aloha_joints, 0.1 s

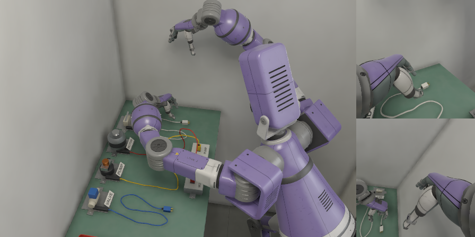R joints 154 15 -68 61 -110 99 -141, 608 -59 440, 12 -2 -99, 99 5 12, 96, tips 15 -12 123, 21 106 124, 4 106 125, -13 107 122. L joints 120 24 -87 61 131 -59 -27, 611 -18 111, -31 -36 -88, -52 84 -16, 29, tips 14 -17 125, 15 -77 126, 6 -43 74, -10 -40 66. Torso joints 334. Base. Camera -248 847 1208, 51 -52 -68, -72 -69 0
[2.101, 0.420, -1.515, 1.057, 2.284, -1.029, -0.471, 0.30, 0.014, -0.017, 0.125, 0.015, -0.077, 0.126, 0.006, -0.043, 0.074, -0.010, -0.040, 0.066, 2.680, 0.255, -1.187, 1.062, -1.916, 1.732, -2.455, 1.00, 0.015, -0.012, 0.123, 0.021, 0.106, 0.124, 0.004, 0.106, 0.125, -0.013, 0.107, 0.122, 0.334, 0.000, 0.000, 0.000]

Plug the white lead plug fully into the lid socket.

[2.070, 0.298, -1.561, 0.848, 2.304, -1.054, -0.358, 0.30, 0.015, -0.016, 0.124, 0.015, -0.078, 0.125, 0.006, -0.043, 0.073, -0.010, -0.040, 0.065, 2.680, 0.255, -1.187, 1.062, -1.915, 1.732, -2.455, 1.00, 0.015, -0.012, 0.123, 0.021, 0.106, 0.124, 0.004, 0.106, 0.125, -0.013, 0.107, 0.122, 0.334, 0.000, 0.000, 0.000]
